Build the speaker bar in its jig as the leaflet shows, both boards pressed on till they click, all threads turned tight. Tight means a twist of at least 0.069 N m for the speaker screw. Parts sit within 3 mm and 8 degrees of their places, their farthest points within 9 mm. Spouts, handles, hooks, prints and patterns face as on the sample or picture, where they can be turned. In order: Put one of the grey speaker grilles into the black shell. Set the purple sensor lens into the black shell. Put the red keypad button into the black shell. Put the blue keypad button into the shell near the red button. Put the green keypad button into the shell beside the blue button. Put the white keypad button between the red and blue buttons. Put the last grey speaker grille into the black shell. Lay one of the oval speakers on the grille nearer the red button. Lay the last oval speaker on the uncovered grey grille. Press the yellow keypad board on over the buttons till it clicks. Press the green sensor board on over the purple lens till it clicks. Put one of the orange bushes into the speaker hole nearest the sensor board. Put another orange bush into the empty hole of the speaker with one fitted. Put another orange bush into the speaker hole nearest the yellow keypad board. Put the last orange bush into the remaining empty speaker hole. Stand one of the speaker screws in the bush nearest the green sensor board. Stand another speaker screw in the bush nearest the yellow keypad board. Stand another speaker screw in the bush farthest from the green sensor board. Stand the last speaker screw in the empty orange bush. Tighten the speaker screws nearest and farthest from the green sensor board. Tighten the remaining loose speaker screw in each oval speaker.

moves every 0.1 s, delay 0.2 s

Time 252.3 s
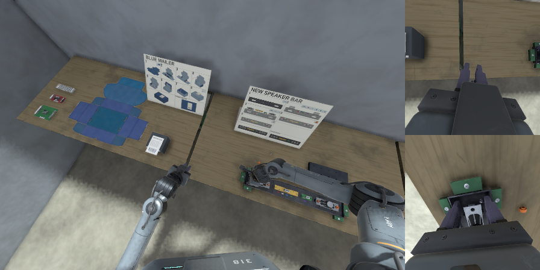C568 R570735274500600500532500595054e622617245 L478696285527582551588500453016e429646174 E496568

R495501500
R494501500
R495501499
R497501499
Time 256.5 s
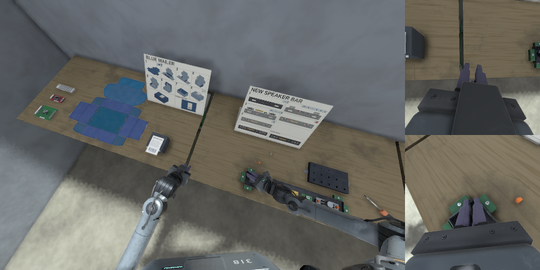C568 R568730281452569554575500567010e630616220 L478696285527582551588500453016e429646174 E496568

hold
hold
hold
R500500499500500500490
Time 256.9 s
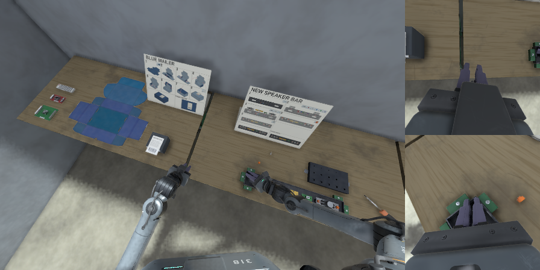C568 R568732281452569554575500567010e629617221 L478696285527582551588500453016e429646174 E496568

hold
R500500500
hold
hold
hold
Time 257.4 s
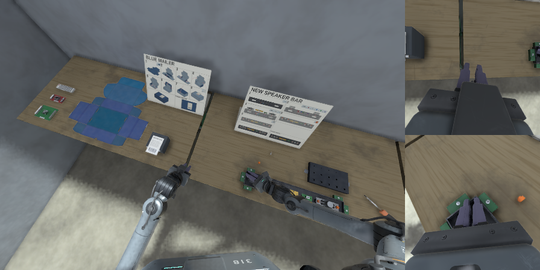C568 R568732281452569554575500567004e629617220 L478696285527582551588500453016e429646174 E496568

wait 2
R500499500
R500497500
R500494500
R499492500
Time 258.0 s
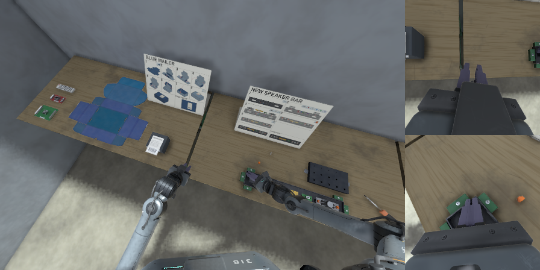C568 R568732281452569554575500567003e630617220 L478696285527582551588500453016e429646174 E496568

R499491500
R500492500
R500494500
R500496500
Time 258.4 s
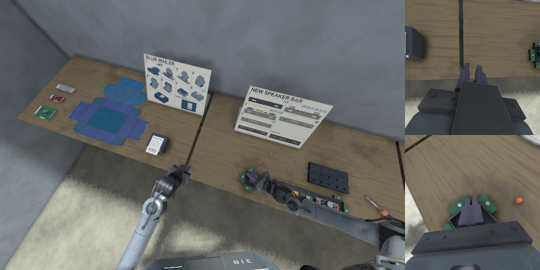C568 R568729281452570554575500567003e631614220 L478696285527582551588500453016e429646174 E496568

hold
hold
hold
R500500506500497500500
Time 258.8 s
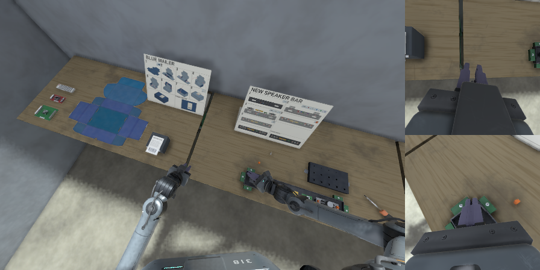C568 R568727281452569554575500567003e632613220 L478696285527582551588500453016e429646174 E496568

R501499513500493500500
R502497523500488500500
R503497531500483500500
R504499535500481500500
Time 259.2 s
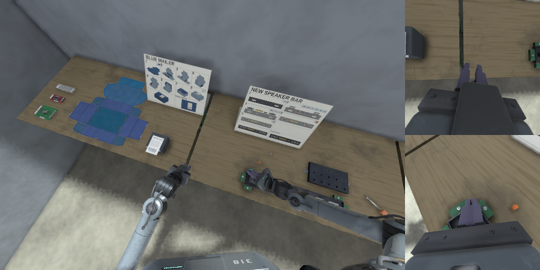C568 R568726285448569550570500572003e632613222 L478696285527582551588500453016e429646174 E496568

R506502537500481500500
R507505538499480500500
R508507539499479500500
R507507534500482499500
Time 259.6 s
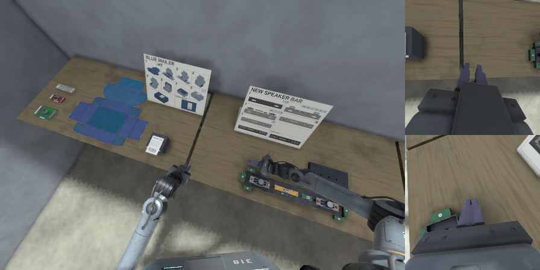C568 R570727300436569534546500589003e629614234 L478696285527582551588500453016e429646174 E496568

R506507525500487499500
R504509512500493499500
R502510504
R501509500500500500500
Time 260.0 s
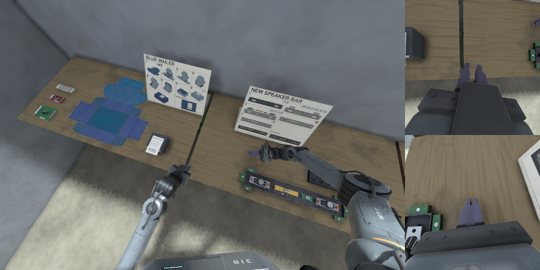C568 R573730313430569518524500597003e616618252 L478696285527582551588500453016e429646174 E496568

R500505500
R500502500
hold
hold
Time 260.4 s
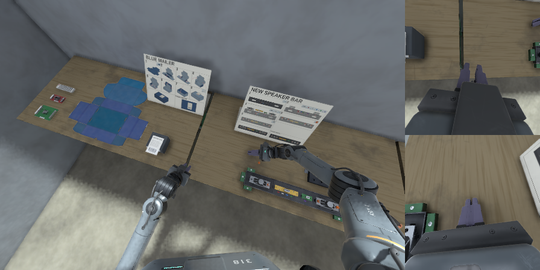C568 R573733314430569517523500597003e612620255 L478696285527582551588500453016e429646174 E496568

hold
R500500500500500500513
hold
hold
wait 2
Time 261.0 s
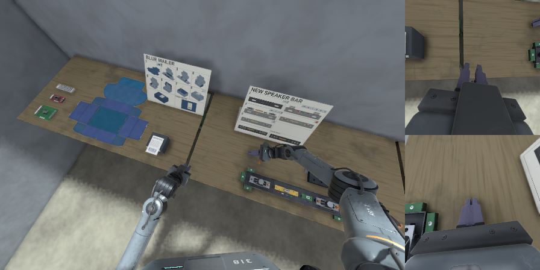C568 R573733314430569517523500597003e612620255 L478696285527582551588500453016e429646174 E496568

hold
hold
hold
R500490500
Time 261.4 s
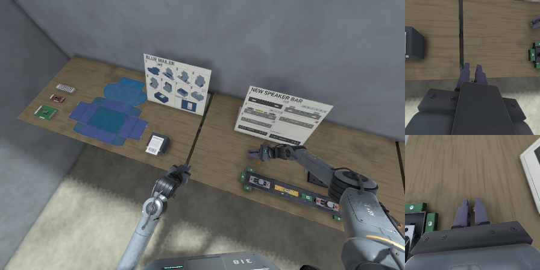C568 R573733314430569517523500597016e612620255 L478696285527582551588500453016e429646174 E496568

R500479500500501500500
R502474499499505498500
R502476497498510497512
R502485495497519494500
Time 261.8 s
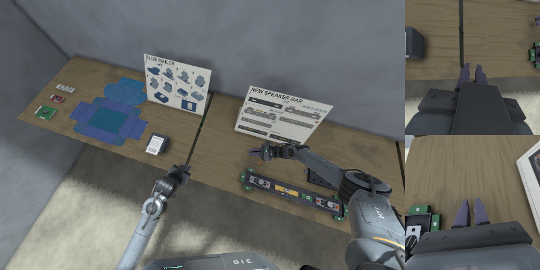C568 R573727314431570518525500597016e616617253 L478696286527582551588500453016e429646174 E496568

R504495494496528491500e523487472
R505499492495534491500
R506500492493536491500
R506500492491536492500
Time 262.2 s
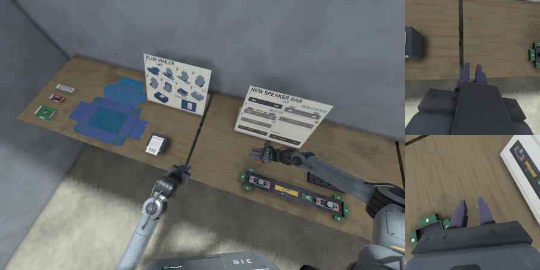C568 R574722312444577532550501587028e628610242 L478696285527582551588500453016e429646174 E496568

R506500493490536493500
R507501493489537494500
R507501492488537495500
R506501492488536497500
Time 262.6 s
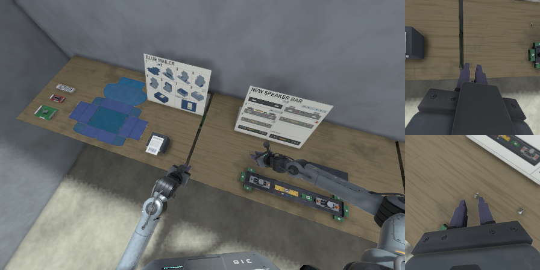C568 R577721308479588543591501541028e631609236 L478696285527582551588500453016e429646174 E496568

R506501492488536499500
R506501492487536501500
R507501492487536502500
R507500493488536504500
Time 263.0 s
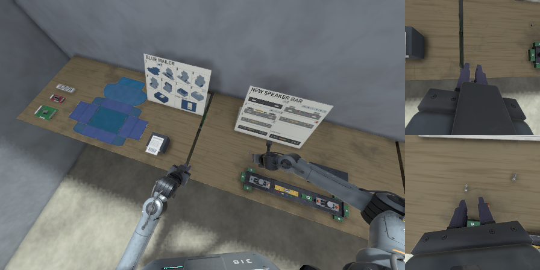C568 R580722304503595530599501487028e627614238 L478696285527582551588500453016e429646174 E496568

R506501492488536506500
R507501491489537508500
R506501491490537509500
R506501491492536509500
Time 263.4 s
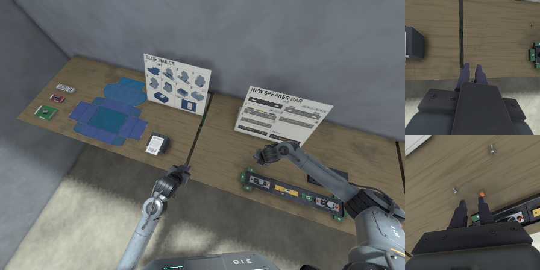C568 R583722301506599510578501437028e621619241 L478696285527582551588500453016e429646174 E496568

R506501492494536510500
R506500492495535511500
R506500493496532511500
R505500495498524508500
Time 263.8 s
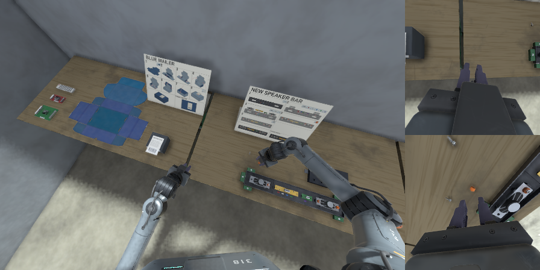C568 R585722298495600499539501408028e620622239 L478696285527582551588500453016e429646174 E496568

R503501497500515505500
R500500499500507503500
R500500500
hold
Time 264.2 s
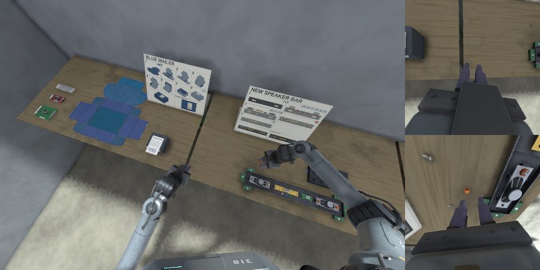C568 R587722295482598500502500400028e623621234 L478696285527582551588500453016e429646174 E496568

hold
hold
hold
B503502496
B511508485
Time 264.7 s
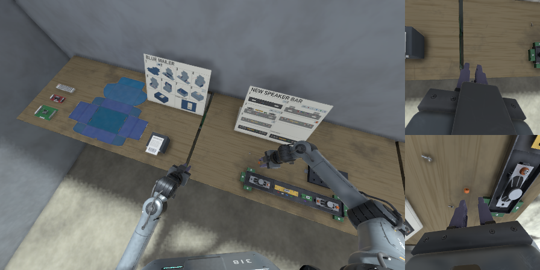C568 R587722295481598499501500400028e623621233 L478696285527582551588500453016e429646174 E496568

B522517469
B533525454
B541530443
B546533436
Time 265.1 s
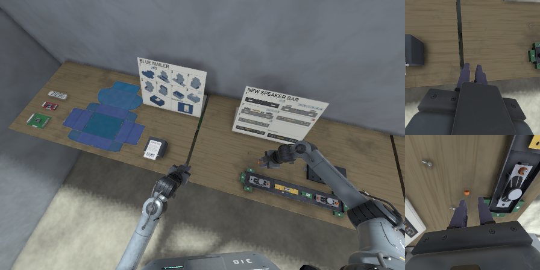C568 R593722291481598500499500400028e628621229 L484695285528582550587500450016e433645172 E496568

B549534434
B547533436
B542530442
B534525452
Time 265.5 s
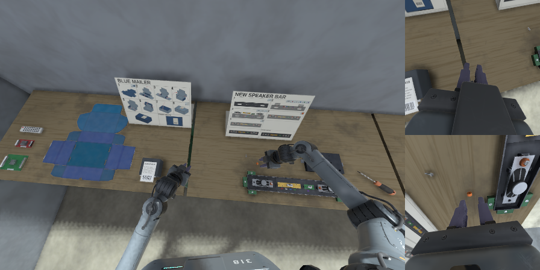C568 R592719298481598500498500400028e627618236 L482692291528582550587500450016e433643177 E496568

B524518465
B513509481
hold
hold
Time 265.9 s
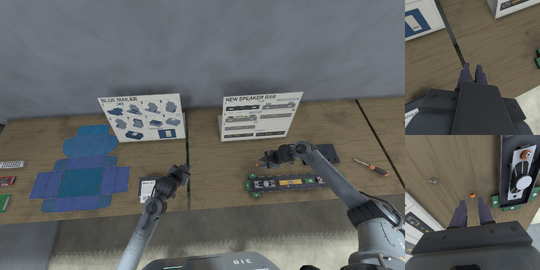C567 R589719297481598500500500400028e625618235 L480693289528582550588500452016e431643176 E496568

hold
hold
hold
hold
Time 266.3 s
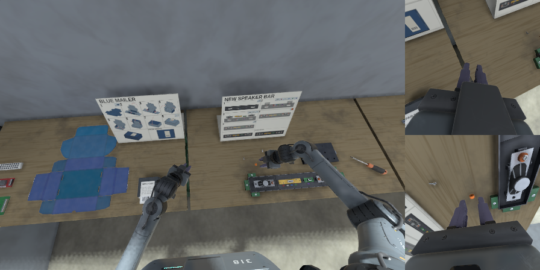C568 R590723294481598499502500400028e626622232 L481696284527582551588500453016e432646172 E496568

R500503500
R500506501
R500507501
R500507500
R500506500
